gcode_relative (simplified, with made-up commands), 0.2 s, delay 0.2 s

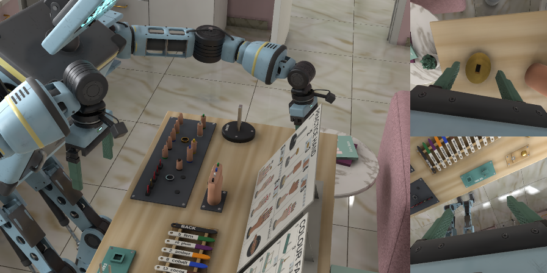R 401 -322 310, 0 0 -100, 0 -100 0, 110. L 698 430 28, 20 -3 -98, -13 -99 0, 74. Base. Camera 1004 -1190 1100, -31 77 -56, 92 39 3

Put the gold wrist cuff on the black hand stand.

T2 G91 G1 X0.1 Y0.0 Z-2.4
